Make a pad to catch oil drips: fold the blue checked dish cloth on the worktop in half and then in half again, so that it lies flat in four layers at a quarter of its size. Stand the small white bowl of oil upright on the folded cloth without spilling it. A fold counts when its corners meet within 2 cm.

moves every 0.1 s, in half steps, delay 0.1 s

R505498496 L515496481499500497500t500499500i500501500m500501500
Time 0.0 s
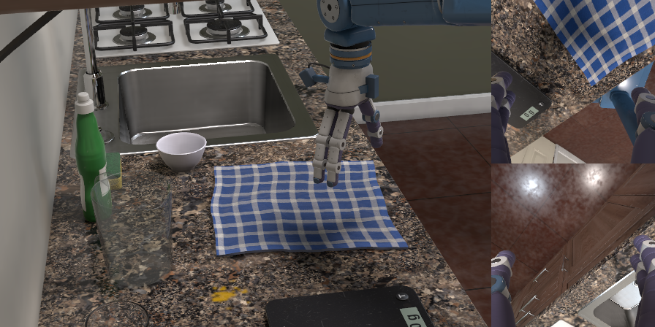C527 R593632695500600500440500420126t500425646i512574647m488574647e657541646 L537641526502600495561502579126t500575645i512426647m488426647e588561463

L522502476498502492500t500488500i500512500m500512500
L523514482497508493500
L526520486497514493500t500489500i500511500m500511500
L529522488495516492500t500493499i500510499m500510499
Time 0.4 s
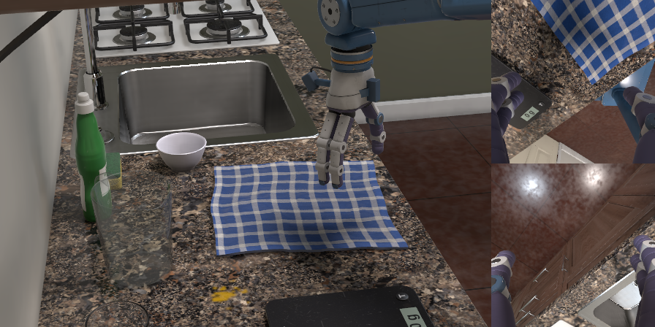C527 R593632695500600500440500420126t500425646i512574647m488574647e657541646 L540643525506600493565501576108t500563646i512438647m488438647e587559465

L528522489495516492500t500494500i500511500m500511500
L528522489495518492500t500494500i500511500m500511500
L526520488496520491500t500494500i500512500m500512500
L525520487496522491500t500493500i500512500m500512500
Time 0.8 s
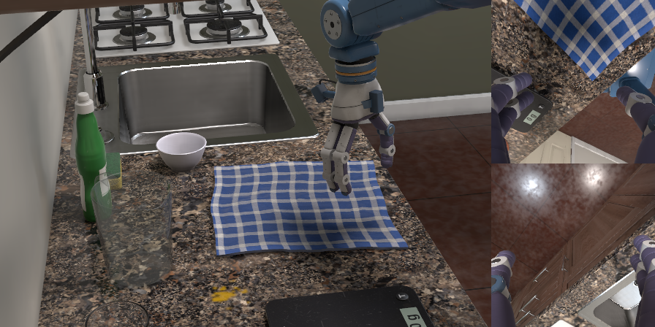C527 R593632695500600500440500420126t500425646i512574647m488574647e657541646 L543649526510599488576500564086t500555646i512452647m488452647e584553471

L526520488497522493500t500492500i500512500m500512500
L525522490497522493500t500492500i500512500m500512500
L525520490499524494500t500491500i500512500m500512500
L525522490500524496500t500491500i500510500m500510500
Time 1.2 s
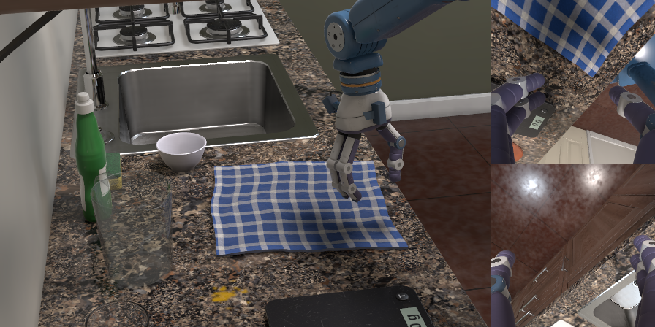C527 R592632695500600500440500420126t500425646i512574647m488574647e657541646 L546654527511598485585498552066t500547646i512464647m488464647e582550477

L526522488502524497500t500491500i500505500m500505500
L525520487502524497500t500489500i500504500m500504500
L526520488503524499500t500488500i500502500m500502500
L526520488503524502500t500493499i500508499m500508499
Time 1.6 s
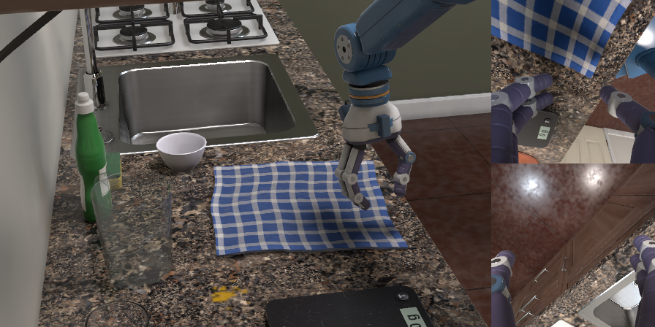C527 R592632695500600500440500420126t500425646i512574647m488574647e657541646 L550660528509598485593497535047t500535646i512470647m488470647e581552478

L526520488505522503500t500495500i500501500m500501500
L527520487505522503500t500490498i500507499m500507499
L529520485505520503500t500499500i500497500m500497500
L527520484504520505500
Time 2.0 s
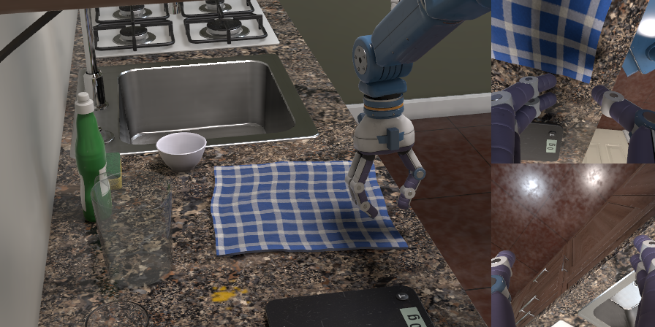C527 R593632695500600500440500420126t500425646i512574647m488574647e657541646 L553665529503599487598499520034t500526645i512475646m488475646e581557474

L527520484504518505500
L529520485503518507500
L527520484504516505500
L527520484502512504500
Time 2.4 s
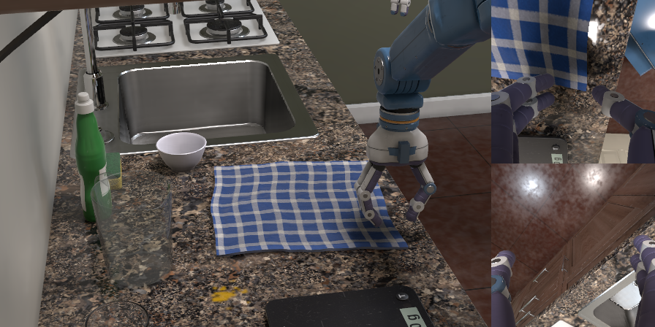C527 R593632695500600500440500420126t500425646i512574647m488574647e657541646 L556670530497599490600504507042t500530645i512471646m488471646e581563470

L523512482502506501500
L516502482500502500500
hold
hold
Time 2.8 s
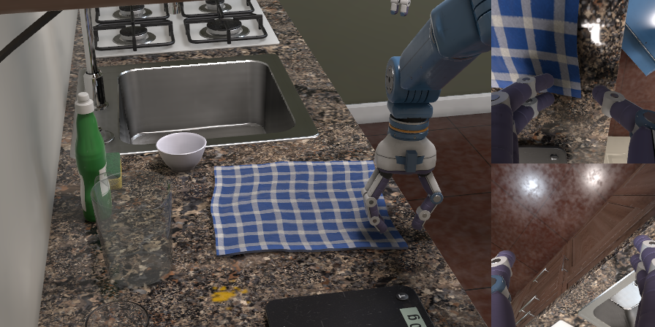C527 R593632695500600500440500420126t500425646i512574647m488574647e657541646 L558673530495599491600505504042t500530645i512471646m488471646e580564470

hold
hold
L511492476
hold
L511494476
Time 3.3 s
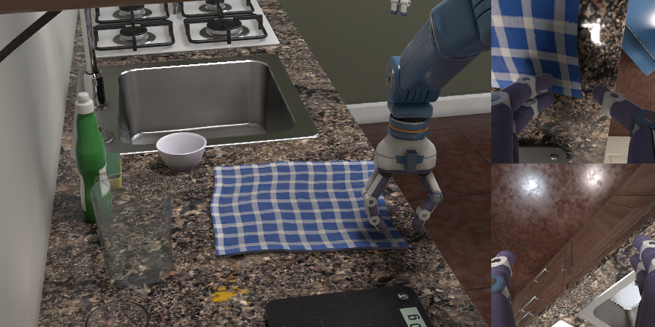C527 R593632695500600500440500420126t500425646i512574647m488574647e657541646 L558672530495600491600505504042t500530645i512471646m488471646e581566468

hold
hold
hold
L508496479
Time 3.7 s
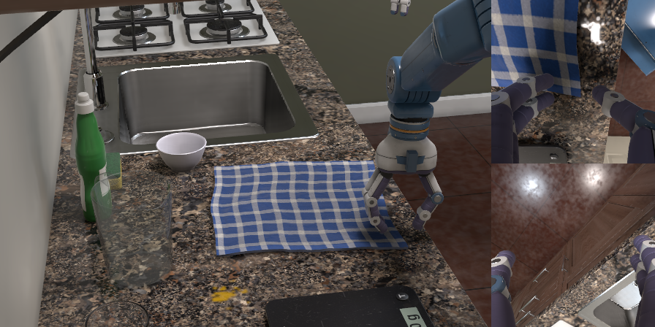C527 R593632695500600500440500420126t500425646i512574647m488574647e657541646 L558672530495599491600505504042t500530645i512471646m488471646e581566468

L507500481
L506502483
L506504483
L506504483
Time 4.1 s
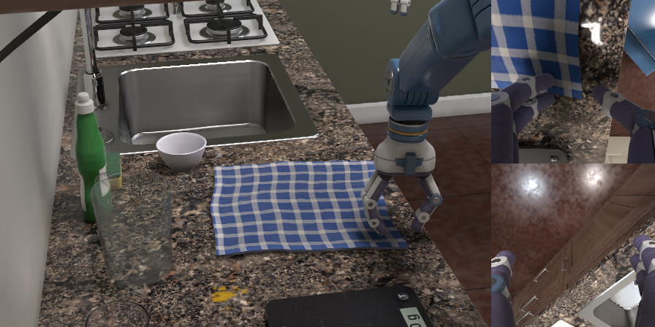C527 R593632695500600500440500420126t500425646i512574647m488574647e657541646 L558674530495599491600505504042t500530645i512471646m488471646e579563472

L506504483
L505502484
L507502485
L507504485
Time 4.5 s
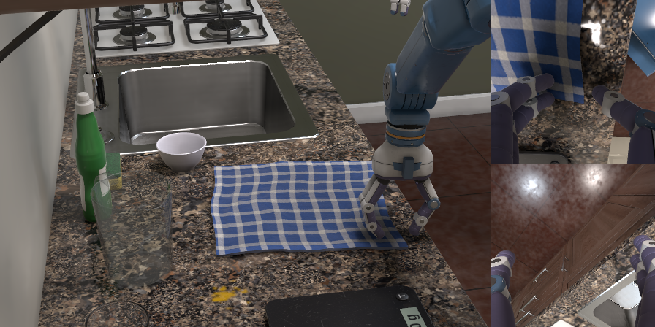C527 R593632695500600500440500420126t500425646i512574647m488574647e657541646 L557676530495599491600505504042t500530645i512471646m488471646e578561476

L508506484
L508506484
L508506484
L510506485
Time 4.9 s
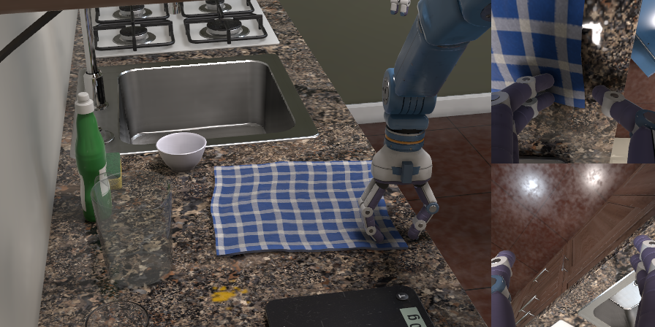C527 R593632695500600500440500420126t500425646i512574647m488574647e657541646 L557678530495599491600505504042t500530645i512471646m488471646e576560479

L510506485
L508496484
hold
hold
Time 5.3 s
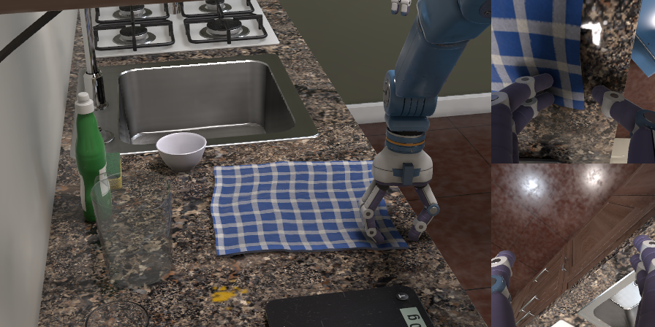C527 R593632695500600500440500420126t500425646i512574647m488574647e657541646 L557678530495600491600505504042t500530645i512471646m488471646e576560479

hold
Li500500501
hold
hold
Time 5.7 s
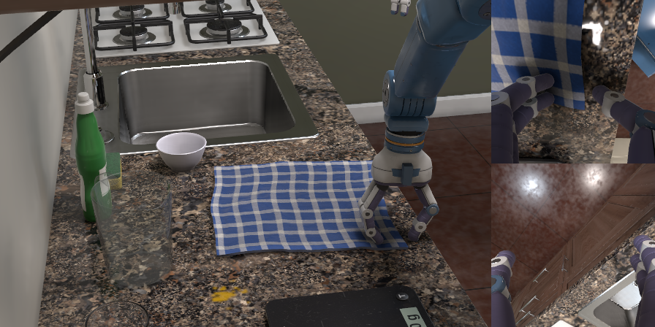C527 R593632695500600500440500420126t500425646i512574647m488574647e657541646 L557678530495599491600505504042t500530645i512471647m488471646e576560479

L508500484
L508504484
hold
hold
hold
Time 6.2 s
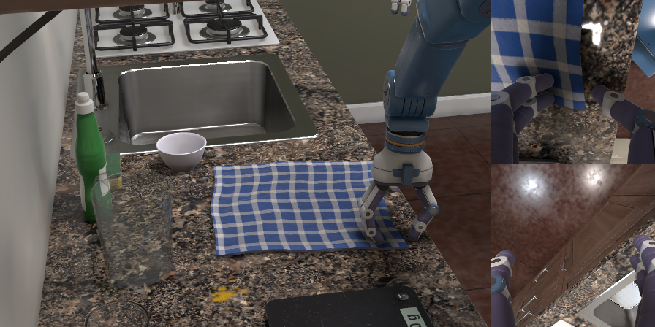C527 R593631695500600500440500420126t500425646i512574647m488574647e657541646 L557678530495600491600505504042t500530645i512471647m488471646e576560479

Lt500496500i500505500m500504500
hold
L505502484i500505500m500504500
R502498497 L504500483t500496500i500505500m500504500
L504500483t500496500i500505500m500504500
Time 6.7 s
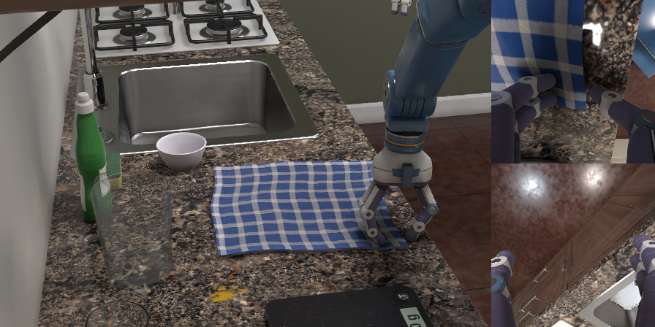C527 R593632695500600500440500420126t500425646i512574647m488574647e657541646 L557678530495600491600505504035t500527645i512474647m488475646e576560480

L504500483t500496500i500505500m500504500
Lt500496500i500499500m500504500
L506500483t500496500m500504500
L505500482t500496500m500505500
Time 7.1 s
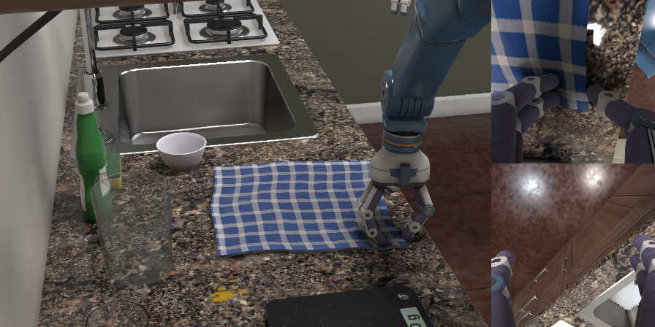C527 R593631695500600500440500420126t500425646i512574647m488574647e657541646 L556678530495600491600505504028t500523645i512476646m488479646e576559480

L504500483
L504500483t500496501m500505500
L502500482500500500500i500498501m500505500
L502502482t500501500m500505500
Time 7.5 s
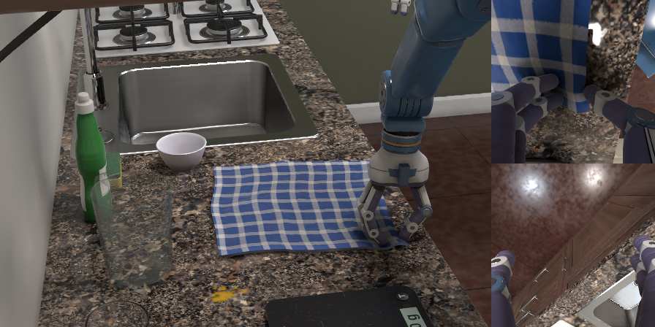C527 R593631695500600500440500420126t500425646i512574647m488574647e657541646 L556678530495600492600505504023t500520646i512476646m488484647e576560479

L502502482m500505500
L501502484m500505500
L501500484m500506499
L501500484t500501501m500506500
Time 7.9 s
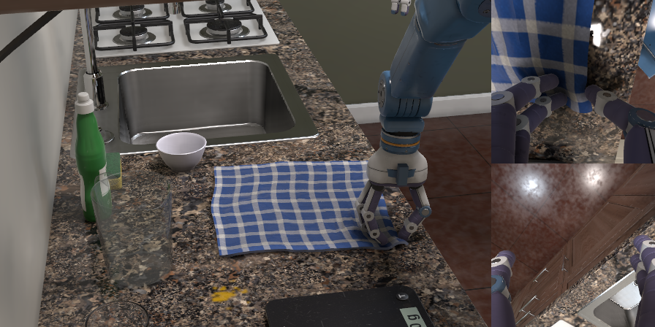C527 R593631695500600500440500420126t500425646i512574647m488574647e657541646 L555678530495600492600505504023t500522645i512476646m488487647e576559480

Lm500506500
L504502483m500506500
L504502483m500507499
Lm500508499
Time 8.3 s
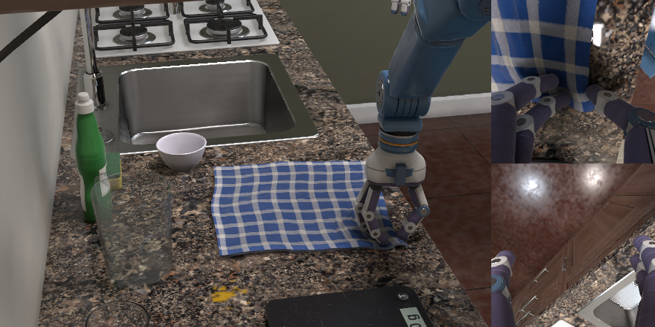C527 R593631695500600500440500420126t500425646i512574647m488574647e657541646 L554678530495600492600505504023t500523646i512476646m488491648e576559480

Lt500499500m500508499
L506500483t500492497i500505499m500507497
Lt500480492i500514496m500514492
Lt500471486i500522492m500521487
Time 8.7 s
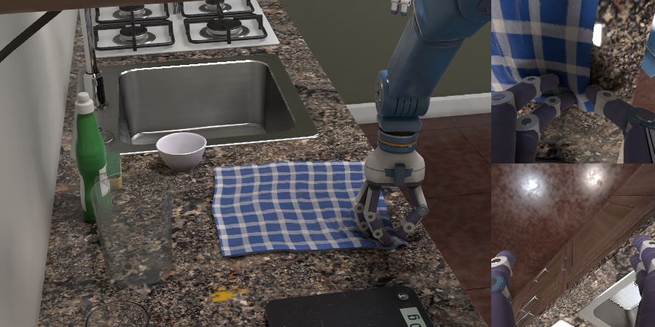C527 R593632695500600500440500420126t500425646i512574647m488574647e657541646 L554678530495600492600506504012t500518644i512480645m488497646e576559480

Lt500473486i500520492m500522487
Lt500478489i500514495
Lt500479489m500522489
Lm500522488
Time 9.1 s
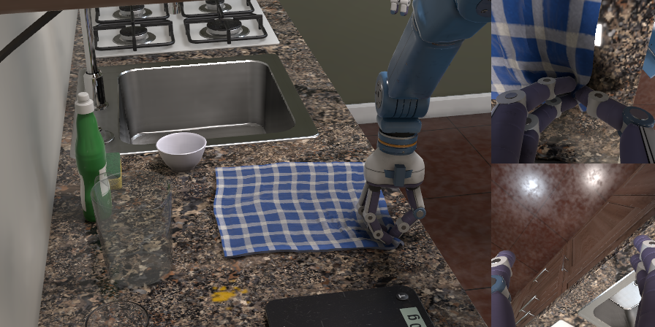C527 R593631695500600500440500420126t500425646i512574647m488574647e657541646 L554678530495600492600506504000t500511642i512495641m488498645e576559480

L508498484499500497500t500478488m500523488
L506494487i500507497
L499484502
L488470519t500477488i500508497m500523487
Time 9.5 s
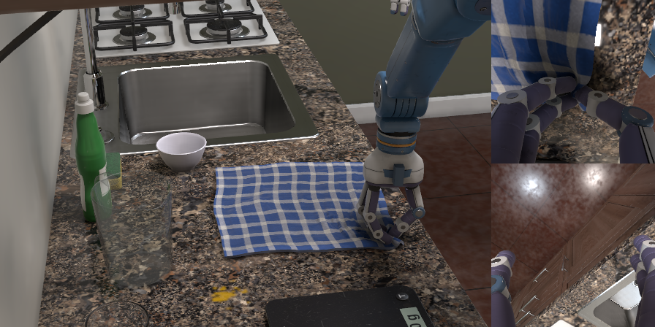C527 R592631695500600500440500420126t500425646i512574647m488574647e657541646 L553678531495600492600505504000t500511642i512495641m488498646e575557483

L476452534
L468438543m500524487
L461428539498500499500t500477487
L458422525i500509496
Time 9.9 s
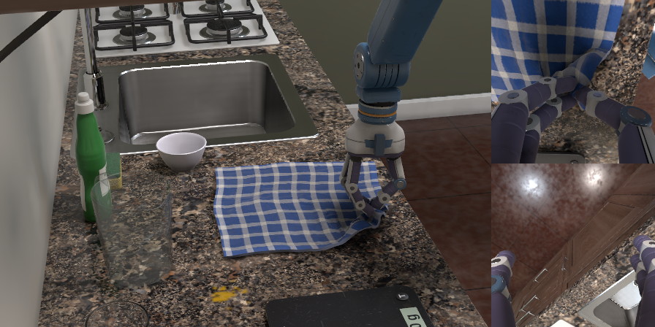C527 R592632695500600500440500420126t500425646i512574647m488574647e657541646 L545666541496599491600505504000t500510643i512495642m488498646e577543500

L454416506498498496500t500476486
L453416489
L448420477498498496500
L441428470495500497500
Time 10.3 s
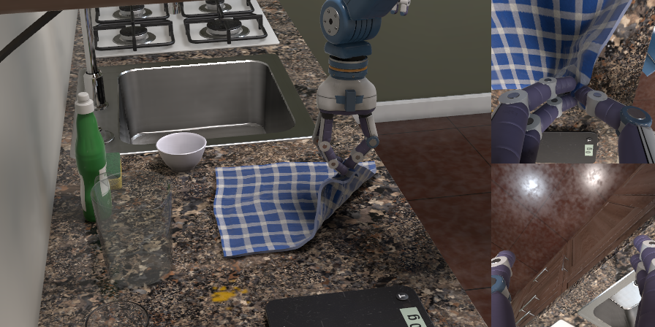C527 R592631695500600500440500420126t500425646i512574647m488574647e657541646 L534649542497599490600503504000t500510643i512495642m488498646e581536501

L429452469495500497500
L420480473495498497500i500509496
L416514480
L421540486496500500500
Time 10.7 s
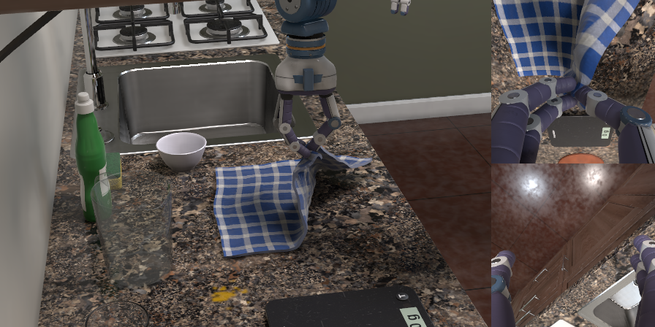C527 R592631695500600500440500420126t500425646i512574647m488574647e657541646 L517644538500599487600501505000t500510643i512495642m488498646e577540506

L430560484496500500500
L439570480
L448576469
L458576462
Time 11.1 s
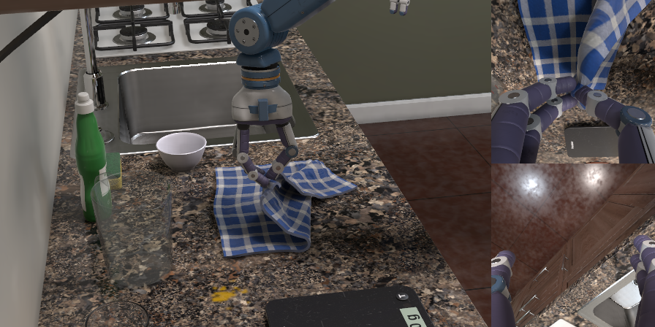C527 R592631695500600500440500420126t500425646i512574647m488574647e657541646 L502658536501599486600499504000t500510643i512495642m488498646e569554516

L472564458
L484550462
L496526473
hold
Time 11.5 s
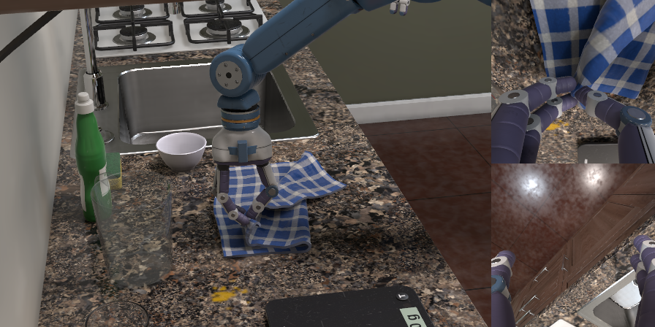C527 R592631695500600500440500420126t500425646i512574647m488574647e657541646 L496670530501599486600500504000t500510643i512495642m488498646e565565518

hold
hold
hold
hold
hold
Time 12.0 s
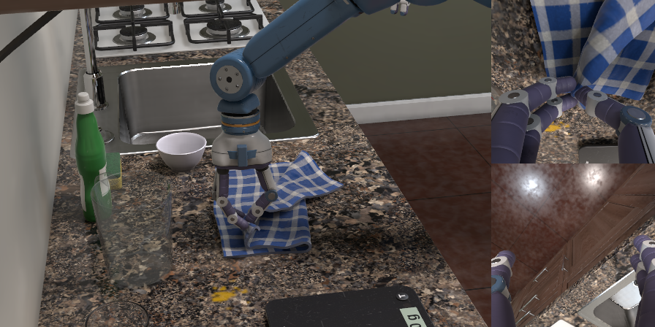C527 R592631695500600500440500420126t500425646i512574647m488574647e657541646 L496670530500599486600500504000t500510643i512495642m488498646e565565518

L507496493
hold
hold
L509498489
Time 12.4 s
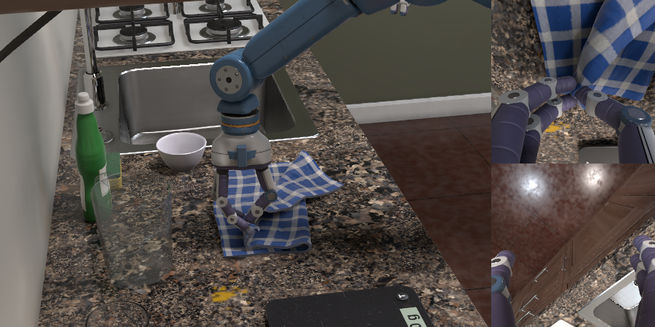C527 R592631695500600500440500420126t500425646i512574647m488574647e657541646 L496670530500599486600500504000t500510643i512495642m488498646e565565518

L511506483
L512514477499496502500
L512522474499494502500
L512522477
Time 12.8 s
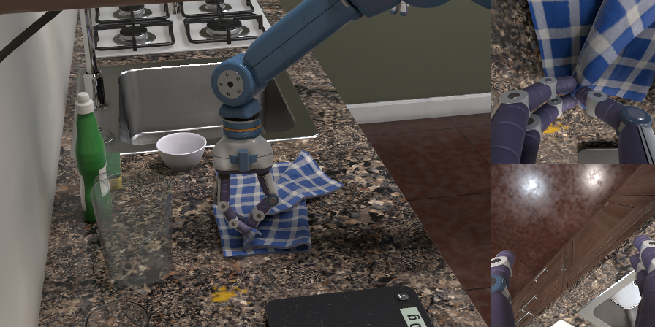C527 R592631695500600500440500420126t500425646i512574647m488574647e657541646 L497672528500599486600501505000t500510643i512495642m488498646e564566517

L510512485
hold
hold
hold
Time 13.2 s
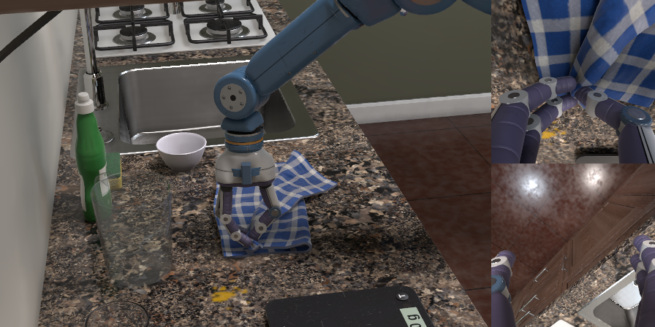C527 R592631695500600500440500420126t500425646i512574647m488574647e657541646 L497675527500599486600501506000t500510643i512495642m488498646e564567516

L506494490
Lt500477487
L506494490t500486492i500501499m500512492
L508492491t500504500i500487504m500490499
L508490491t500518502i500477505m500476500
L508486491t500522503i500476505m500473501
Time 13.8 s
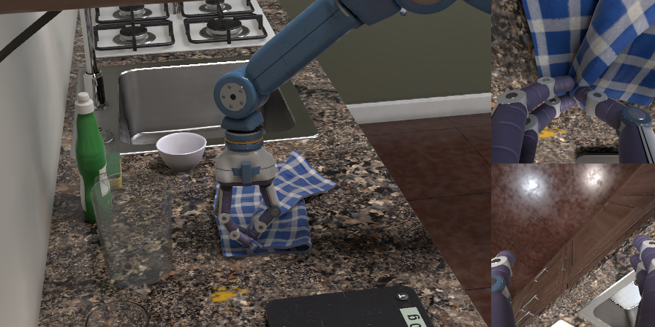C527 R592631695500600500440500420126t500425646i512574647m488574647e657541646 L498675527500599486600501506008t500514643i512486645m488491646e564567516

L508472491i500484502m500478501
L509454494t500508501i500493500m500489500
L516444501500506504500t500501500m500497500
L527446510501516510500
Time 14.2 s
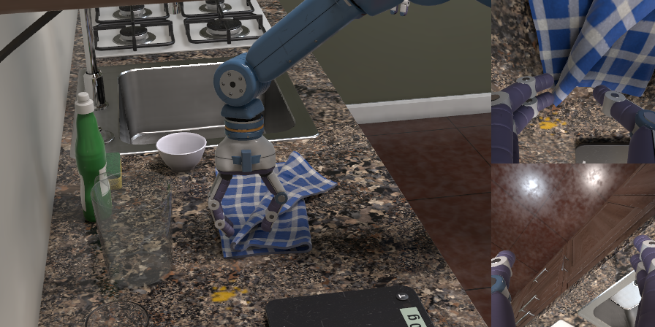C527 R592632695500600500440500420126t500425646i512574647m488574647e657541646 L499666529497599487600503502043t500531646i512471646m488470647e566561513

L538460522505522515500
L548474533509522520500
L556486543511522524500i500501500
L561496546513524525500
